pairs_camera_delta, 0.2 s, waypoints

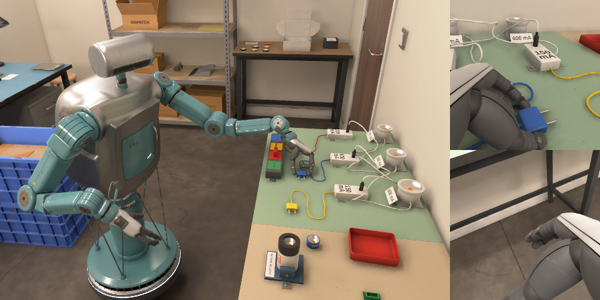R -264 270 1237, 47 28 84, 60 59 -54, 96, tips 15 -12 123, 21 106 124, 4 106 125. L 301 87 1384, -14 96 -25, -97 -9 21, 23, tips 15 -19 124, 15 -71 125, 6 -44 74. Base. Camera 1591, -3 -87 -50

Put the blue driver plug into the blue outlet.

R: position x=+0 y=-1 z=+0 | L: position x=+0 y=-1 z=+1 rotation rx=+0.0 ry=-0.1 rz=-0.1 grip=-21 thumb thumb_x=+4 thumb_y=-41 thumb_z=-16 index index_x=+6 index_y=+39 index_z=-18 middle middle_x=+0 middle_y=+0 middle_z=-3 | base forward=+0 left=+0 turn_left=+0.0
